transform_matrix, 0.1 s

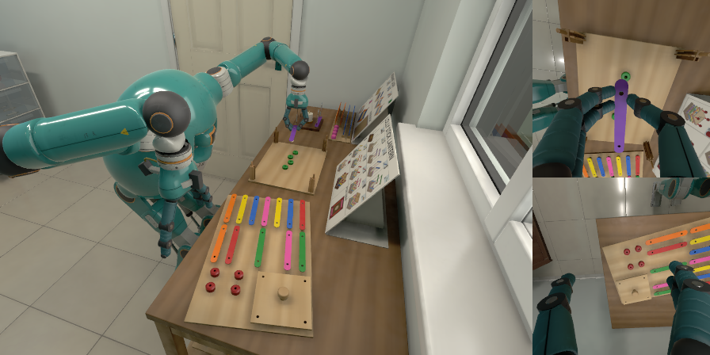R 365 -471 251, 0 0 -100, 0 100 0, 126, tips 0 -75 146, 12 74 147, -12 74 147. L 416 296 143, 1 -1 -100, 100 9 0, 13, tips 0 15 146, 12 -15 146, -12 -15 147. Base. Camera 643 -831 666, -24 78 -57, 95 31 3
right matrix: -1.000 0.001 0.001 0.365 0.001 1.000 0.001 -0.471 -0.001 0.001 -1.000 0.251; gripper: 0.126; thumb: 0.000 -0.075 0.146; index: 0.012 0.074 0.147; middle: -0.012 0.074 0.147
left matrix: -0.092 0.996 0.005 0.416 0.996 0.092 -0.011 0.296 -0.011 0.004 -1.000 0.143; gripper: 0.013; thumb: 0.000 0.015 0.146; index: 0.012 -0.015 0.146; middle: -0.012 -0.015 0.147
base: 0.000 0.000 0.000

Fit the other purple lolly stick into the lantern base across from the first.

right matrix: -1.000 0.001 0.000 0.365 0.001 1.000 0.000 -0.471 0.000 0.000 -1.000 0.251
left matrix: -0.076 0.997 0.009 0.413 0.997 0.076 -0.001 0.349 -0.002 0.009 -1.000 0.143; gripper: 0.000; thumb: 0.000 0.007 0.142; index: 0.012 -0.009 0.144; middle: -0.012 -0.009 0.145
